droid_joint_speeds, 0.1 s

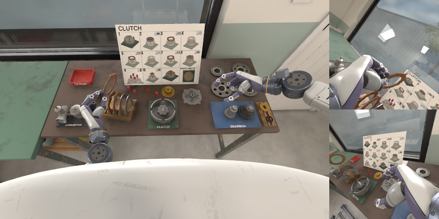R joints 20 75 -44 108 128 -32 -8, 455 -239 201, -19 74 -64, 97 25 0, 65, tips 15 7 125, 24 87 126, 6 87 126, -10 40 66, -21 39 60. L joints -31 12 -12 124 84 33 -8, 440 229 214, 94 -33 -8, -34 -90 -28, 0, tips 15 -40 124, 24 -54 125, 6 -54 125, -10 -42 56, -22 -41 51. Torso joints 849. Base. Head -1 62. Camera 115 -1 691, 47 -1 -88, -2 -100 0

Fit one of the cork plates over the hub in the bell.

[0.03, -0.01, -0.02, 0.01, -0.04, 0.00, 0.05, 0.32, 0.000, 0.000, 0.000, 0.000, 0.000, 0.000, 0.000, 0.000, 0.000, 0.000, 0.000, 0.000, 0.000, 0.000, 0.000, 0.14, 0.11, -0.50, 0.00, -0.31, 0.46, -0.65, 1.00, 0.000, 0.000, 0.000, 0.000, 0.000, 0.000, 0.000, 0.000, 0.000, 0.000, 0.000, 0.000, 0.000, 0.000, 0.000, -0.002, 0.000, 0.000, 0.00, 0.00, 0.00]
